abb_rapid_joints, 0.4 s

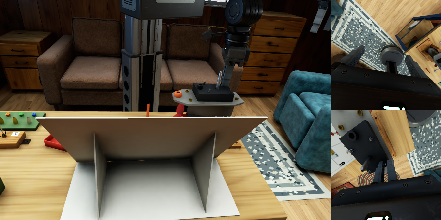R joints 101 12 -111 93 -71 10 126, 532 -102 210, 0 0 -100, -71 71 0, 9. L joints 123 22 -129 78 -72 35 141, 608 281 368, 0 0 -100, 0 -100 0, 110. Torso joints 814. Base. Camera 899 -651 484, -64 55 -54, 60 79 8
T_ROB_R: MoveAbsJ [100.8,11.8,-110.9,92.9,-70.9,9.7,125.7], vmax, fine, tool0;
T_ROB_R: g_MoveTo 9.5;
T_ROB_L: MoveAbsJ [122.9,22.2,-129.2,78.0,-71.6,34.7,140.8], vmax, fine, tool0;
T_ROB_L: g_MoveTo 110.0;
Set_torso [814.2];
Set_base [0.0,0.0,0.0];

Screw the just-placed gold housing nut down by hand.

T_ROB_R: g_MoveTo 24.5;
Set_base [0.2,0.0,0.0];
